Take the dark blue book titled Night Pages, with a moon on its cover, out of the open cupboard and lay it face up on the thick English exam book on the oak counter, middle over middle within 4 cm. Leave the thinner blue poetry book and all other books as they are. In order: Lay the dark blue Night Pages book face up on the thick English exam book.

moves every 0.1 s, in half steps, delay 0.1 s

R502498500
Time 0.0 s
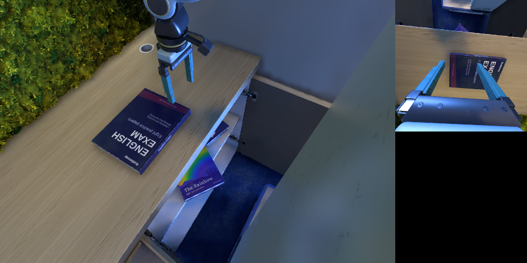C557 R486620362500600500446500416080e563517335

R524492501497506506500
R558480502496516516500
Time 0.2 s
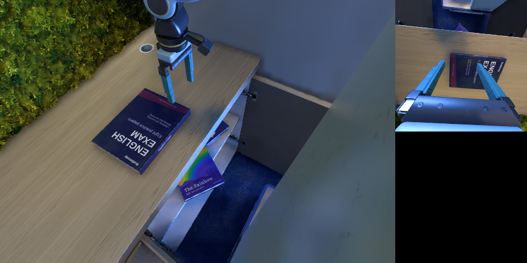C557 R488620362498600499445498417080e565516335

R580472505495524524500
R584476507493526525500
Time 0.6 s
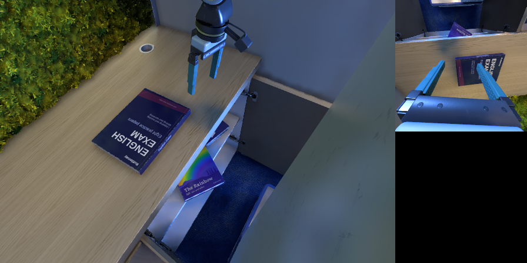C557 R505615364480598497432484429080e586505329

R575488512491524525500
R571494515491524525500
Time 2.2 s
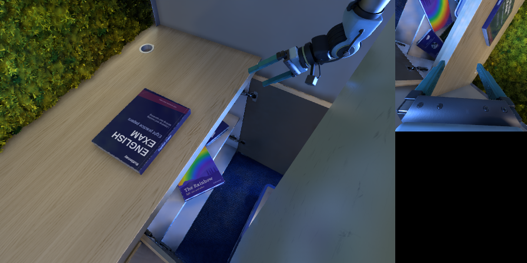C557 R547643394425563519435424493080e602513359

R502502502
hold
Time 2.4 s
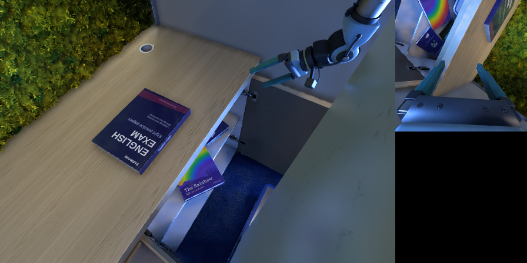C557 R548644396424561520437423494080e602517364

hold
R500498500
hold
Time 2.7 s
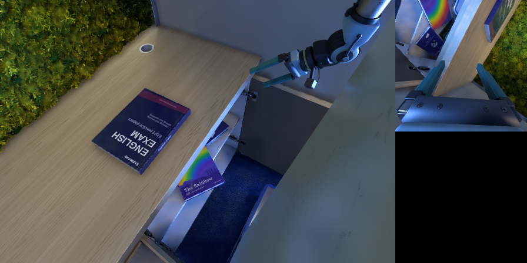C557 R548644396424561520436423494080e602517364

R500496500
hold
hold
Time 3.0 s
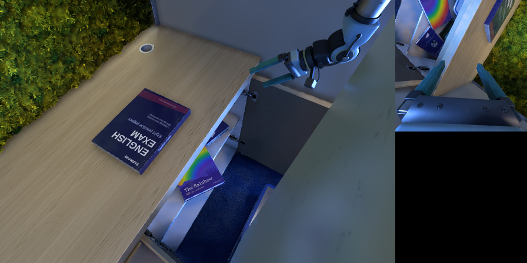C557 R548644396424561520436423494080e602517364

R500498498
R500500498
R500508500e494510499
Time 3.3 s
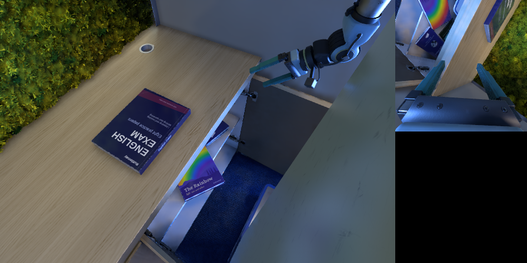C557 R548644396424561520436423494080e602517364

R500518500e496520497
R500528498e500530498
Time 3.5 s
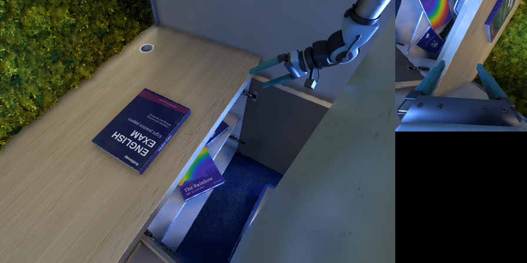C557 R548646396424561520436423494080e601519364

R500536498e500538500
R500544500e497546506
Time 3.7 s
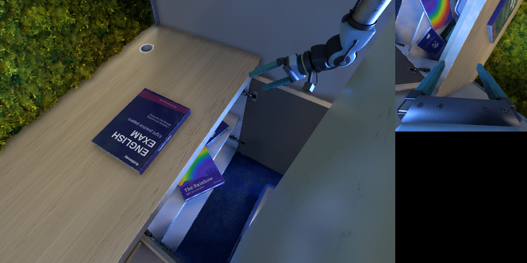C557 R548650395424561520436423494080e601523364

R500548500e497548510
R500546500e497546508
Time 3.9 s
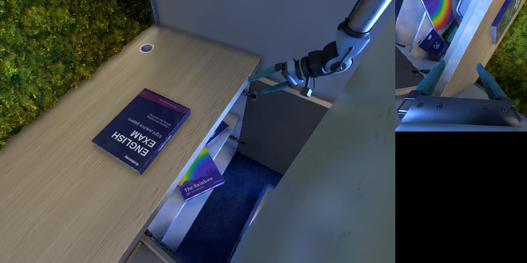C557 R548655396424561520436423494080e601528365

R500542500e500542502
R500538500e500540498
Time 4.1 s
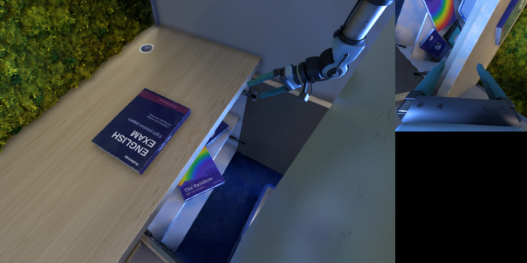C557 R548659396424561520436423494080e601531365

R500540500e500540500
R500538498e500540498
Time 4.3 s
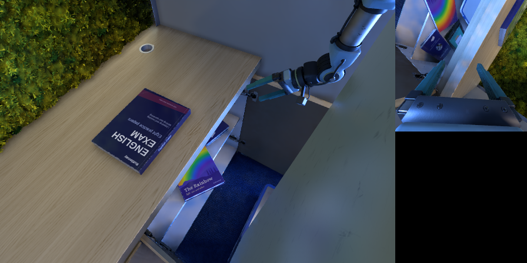C557 R548664396424561520436423494080e601535365

R500538498e500540498
R502540500e500542502
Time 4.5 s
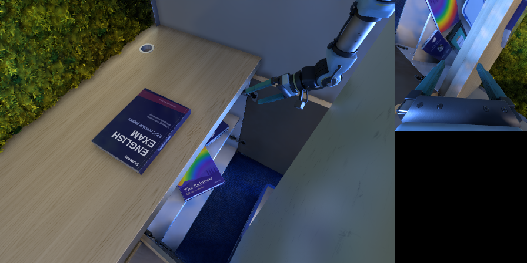C557 R548668395424561520436423494080e601539365

R502540500e500542502
R500538500e500540498
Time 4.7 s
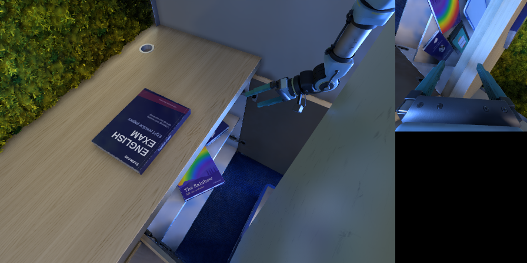C557 R548673396424561520436423494080e601544365

R500538498e500540498
R500538500e500540498
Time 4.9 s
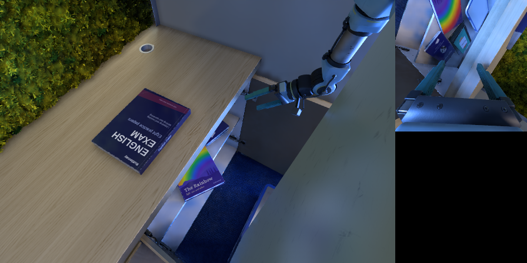C557 R548677396424561520436423494080e601548365

R500540500e500540500
R500540500e500542500
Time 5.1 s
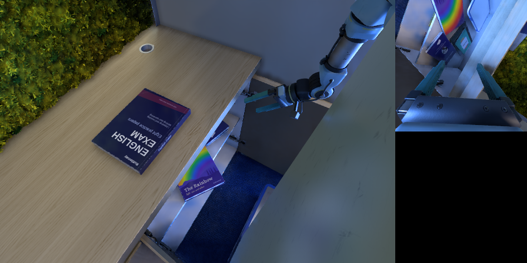C557 R548683396424561520436423494080e601555365

R500540498e500542500
R500538498e500540498
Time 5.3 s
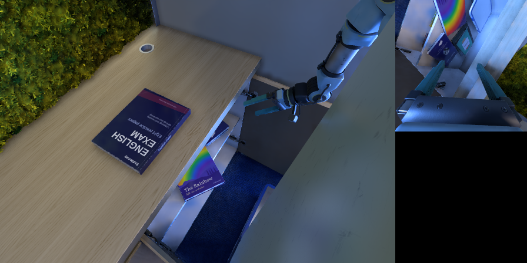C557 R548686396424561520436423494080e601557365

R500540500e500540500
R500540500e500542500
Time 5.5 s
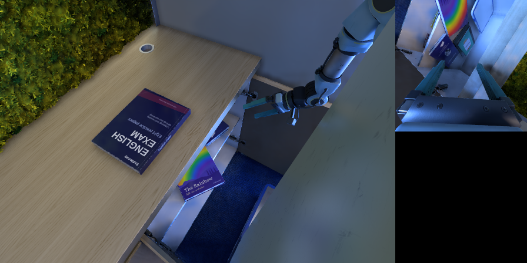C557 R548692395424561520436423494080e601564365

R500540500e500542500
R502538500e502540498
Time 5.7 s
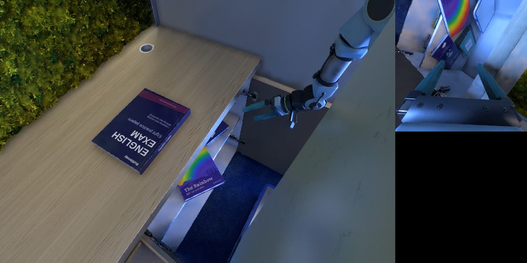C557 R548695396424561520436423494080e601566365

R502538500e503540496
R500532500e503536490
